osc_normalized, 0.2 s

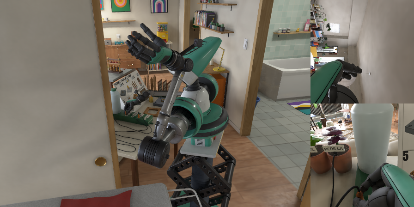R 644 -259 71, 15 62 -77, 97 -25 -2, 0, tips 18 37 124, 17 58 125, 6 45 62, -10 43 56, -22 42 51. L 104 466 800, 66 25 71, 24 -96 11, 96, tips 15 12 123, 21 -106 124, 4 -106 125, -13 -107 122, -28 -104 102. Base. Camera -237 1106 891, 38 -82 -42, -91 -41 -3

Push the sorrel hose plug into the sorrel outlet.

[0.001, 0.000, -0.020, -0.012, -0.008, -0.001, 1.00, 0.000, 0.000, 0.000, 0.000, 0.000, 0.000, 0.000, 0.000, 0.000, 0.000, 0.000, 0.000, 0.000, 0.000, 0.000, 0.000, 0.000, 0.000, 0.000, 0.000, 0.000, -1.00, 0.000, 0.000, 0.000, 0.000, 0.000, 0.000, 0.000, 0.000, 0.000, 0.000, 0.000, 0.000, 0.000, 0.000, 0.000, 0.000, 0.000, 0.000]
